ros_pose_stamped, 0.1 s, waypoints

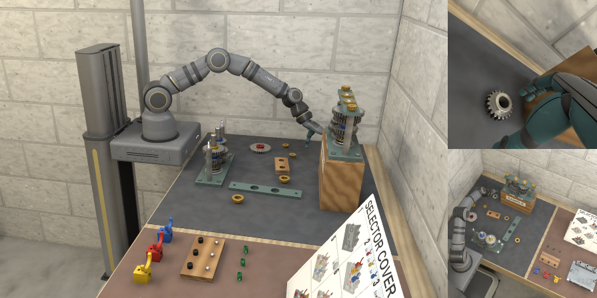R 665 82 885, 5 -3 -100, 91 -41 5, 73, tips 13 -4 105, 20 81 106, 6 83 105. Base. Camera 584 -1289 1478, -19 89 -41, 98 20 0
pose: {position: {x: 0.6650, y: 0.0823, z: 0.8851}, orientation: {x: 0.839, y: 0.544, z: 0.013, w: 0.024}}
gripper: {position: 0.0728}
thumb: {thumb_x: 0.0133, thumb_y: -0.0035, thumb_z: 0.1046}
index: {index_x: 0.0199, index_y: 0.0812, index_z: 0.1057}
middle: {middle_x: 0.0056, middle_y: 0.0825, middle_z: 0.1054}
base: {forward: 0.0000, left: 0.0000, turn_left: 0.000}

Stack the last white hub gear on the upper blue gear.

pose: {position: {x: 0.6879, y: 0.0693, z: 0.8912}, orientation: {x: 0.839, y: 0.544, z: -0.001, w: 0.002}}
gripper: {position: 0.0606}
thumb: {thumb_x: 0.0125, thumb_y: 0.0034, thumb_z: 0.1051}
index: {index_x: 0.0199, index_y: 0.0759, index_z: 0.1056}
middle: {middle_x: 0.0056, middle_y: 0.0760, middle_z: 0.1054}
base: {forward: 0.0005, left: 0.0004, turn_left: 0.000}
